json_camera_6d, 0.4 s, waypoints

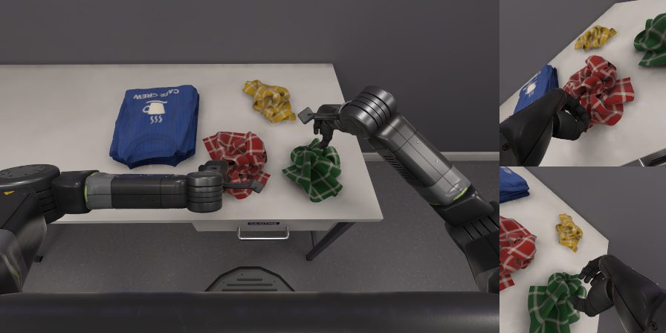R 193 -79 627, 0 54 84, -1 -84 54, 36, tips 15 21 124, 21 72 125, 4 72 125, -13 73 122, -28 75 109. L -76 57 664, 1 51 86, 5 86 -51, 0, tips 15 -45 122, 21 -54 125, 4 -54 125, -12 -50 121, -28 -52 109. Base. Head 0 57. Camera 1469, 0 -54 -84
{"right": {"position": [0.193, -0.079, 0.627], "rotation": [-1.000, 0.005, -0.002, -0.005, -0.844, 0.537], "gripper": 0.036, "thumb": [0.015, 0.021, 0.124], "index": [0.021, 0.072, 0.125], "middle": [0.004, 0.072, 0.125], "ring": [-0.013, 0.073, 0.122], "little": [-0.028, 0.075, 0.109]}, "left": {"position": [-0.076, 0.057, 0.664], "rotation": [0.999, -0.043, 0.019, 0.047, 0.857, -0.513], "gripper": 0.000, "thumb": [0.015, -0.045, 0.122], "index": [0.021, -0.054, 0.125], "middle": [0.004, -0.054, 0.125], "ring": [-0.012, -0.050, 0.121], "little": [-0.028, -0.052, 0.109]}, "base": [0.000, 0.000, 0.000], "head": [-0.001, 1.000]}

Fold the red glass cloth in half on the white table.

{"right": {"position": [0.193, -0.079, 0.628], "rotation": [-1.000, 0.005, -0.001, -0.005, -0.844, 0.537], "gripper": 0.036, "thumb": [0.015, 0.022, 0.124], "index": [0.021, 0.073, 0.125], "middle": [0.004, 0.073, 0.125], "ring": [-0.013, 0.073, 0.122], "little": [-0.028, 0.076, 0.109]}, "left": {"position": [-0.117, 0.053, 0.654], "rotation": [0.979, 0.170, -0.112, -0.203, 0.855, -0.477], "gripper": 0.000, "thumb": [0.017, -0.052, 0.119], "index": [0.020, -0.048, 0.123], "middle": [0.005, -0.052, 0.124], "ring": [-0.012, -0.050, 0.121], "little": [-0.028, -0.053, 0.109]}, "base": [0.000, 0.000, 0.000], "head": [-0.001, 0.999]}
